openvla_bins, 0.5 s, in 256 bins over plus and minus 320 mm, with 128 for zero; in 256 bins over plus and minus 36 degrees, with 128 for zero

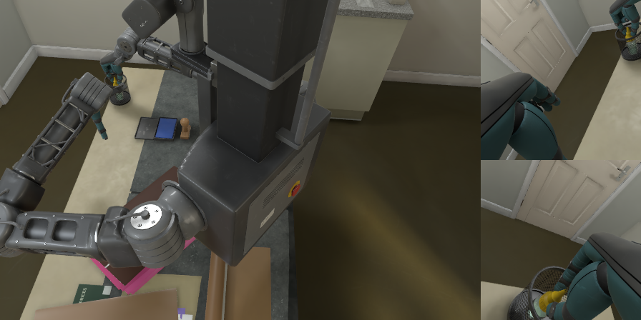R -479 -305 1411, -5 64 77, -91 -35 23, 8, tips 16 28 124, 16 58 126, 6 45 63, -11 43 56. L -432 -99 1074, -5 63 78, 78 51 -37, 96, tips 15 12 123, 21 -106 124, 4 -106 125, -13 -107 122. Base. Camera 1021, 5 -63 -78

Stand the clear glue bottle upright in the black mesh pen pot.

130 110 105 128 128 128 24 128 129 128 128 130 128 128 127 131 128 127 131 128 128 128 128 128 128 255 128 128 128 128 128 128 128 128 128 128 128 128 128 128 128
